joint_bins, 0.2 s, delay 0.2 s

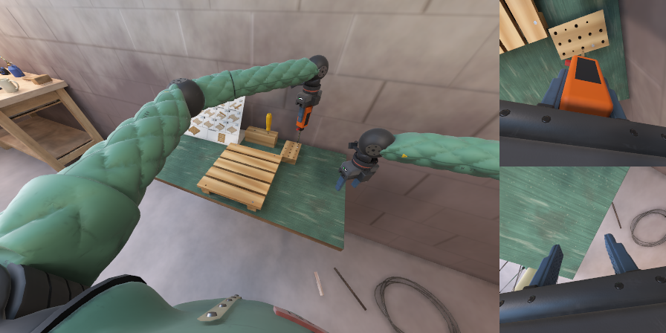R joints 97 62 -110 127 -96 77 -138, 605 -286 127, 0 0 -100, 39 -92 0, 61. L joints 88 11 -85 72 87 -94 108, 895 -110 240, -1 0 -100, 73 -68 0, 42. Torso joints 686. Base. Head 11 45. Camera 145 10 647, 68 13 -72, 18 -98 -1

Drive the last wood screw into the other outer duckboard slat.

128 128 128 128 128 128 128 142 127 127 127 126 127 129 127 74 128 128 128 128 128 128
